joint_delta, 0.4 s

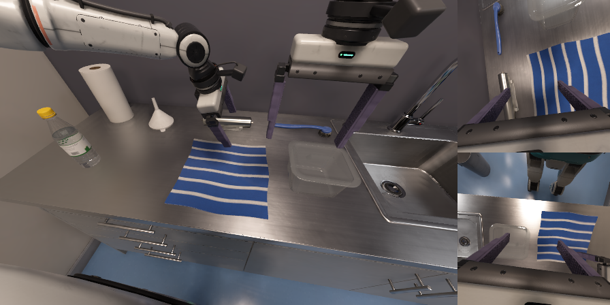R joints 121 24 -94 90 -62 98 -113, 432 -83 1144, 0 0 -100, 0 100 0, 128. L joints 122 30 -121 93 109 -54 147, 573 104 1044, 33 -23 -91, -94 -7 -33, 128. Torso joints 378. Base. Camera 150 17 1350, 69 15 -71, 21 -98 0

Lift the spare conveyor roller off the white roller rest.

L564454430497481513554500 B500500500
